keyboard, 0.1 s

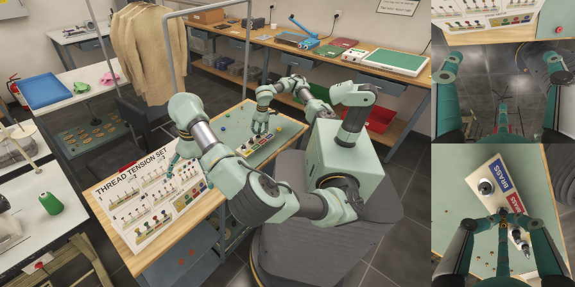R 226 778 983, 0 100 0, -28 0 -96, 12, tips 0 -13 146, 13 7 147, -13 7 146. L -83 539 486, 0 100 0, 33 0 94, 142, tips 0 82 147, 71 -41 147, -71 -41 147. Base. Camera 1664, -2 66 75, 100 3 0

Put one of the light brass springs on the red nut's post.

R> a1 f2 w1 x12
